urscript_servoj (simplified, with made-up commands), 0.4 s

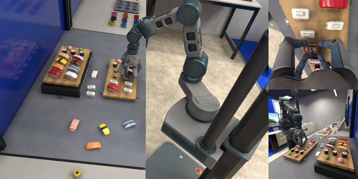R joints 31 -55 16 120 0 44 44, 506 50 861, 0 0 -100, 94 -35 0, 51, tips 0 -36 156, 34 0 157, 0 34 157, -34 0 157. Torso joints 551. Base. Camera -125 830 1660, 44 -60 -67, -72 -68 13
servoj([0.5370, -0.9524, 0.2809, 2.0934, -0.0040, 0.7662, 0.7751])
rq_move(174)
set_thumb([0.000, -0.036, 0.156])
set_index([0.034, 0.000, 0.157])
set_middle([0.000, 0.034, 0.157])
set_ring([-0.034, 0.000, 0.157])
set_torso([0.551])
set_base([0.000, 0.000, 0.0000])

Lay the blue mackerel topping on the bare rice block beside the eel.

servoj([0.4916, -1.0299, 0.1501, 2.1562, -0.0042, 0.8317, 0.7964])
rq_move(167)
set_thumb([0.000, -0.037, 0.157])
set_index([0.038, 0.000, 0.157])
set_middle([0.000, 0.037, 0.158])
set_ring([-0.037, 0.000, 0.158])
set_base([0.000, 0.000, -0.0002])
